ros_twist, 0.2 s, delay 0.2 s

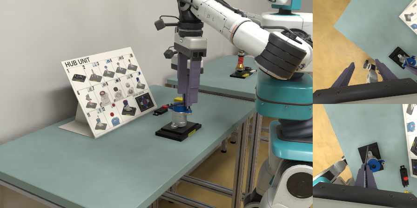R 378 99 127, -5 -5 -100, 73 -69 0, 6. L 337 368 238, 0 0 -100, 50 -86 0, 80. Base. Camera 182 1353 531, 23 -92 -31, -97 -25 2

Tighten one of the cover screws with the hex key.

right_twist: {linear: {x: 0.006, y: -0.012, z: 0.000}, angular: {x: 0.09, y: -0.08, z: -0.96}}
right_gripper: {position: 0.000}
left_twist: {linear: {x: 0.000, y: 0.000, z: 0.000}, angular: {x: 0.00, y: 0.00, z: 0.00}}
left_gripper: {position: 0.080}
cmd_vel: {linear: {x: 0.000, y: 0.000}, angular: {z: 0.00}}
